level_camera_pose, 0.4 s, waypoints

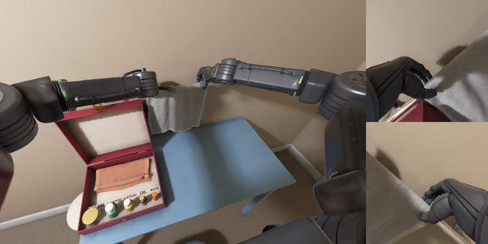R 83 357 589, -13 93 35, -31 -37 87, 23, tips 13 19 105, 20 54 105, 5 55 105, -8 34 55, -18 33 50. L -131 355 525, -9 93 36, 22 37 -90, 21, tips 12 -21 105, 20 -54 106, 5 -54 106, -9 -34 55, -18 -33 50. Base. Camera 719, 0 72 70, 100 0 0
R521589397487593535469463587023t500500500i500500500m500500500r500500500l500500500 L467589381491593536522537410021t500500500i500500500m500500500r500500500l500500500 B500500500

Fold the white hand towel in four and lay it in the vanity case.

R521589398487593535469463587007i500492500m500493500r500500499 L467589381491593536522537410005t500497499i500505500m500507499
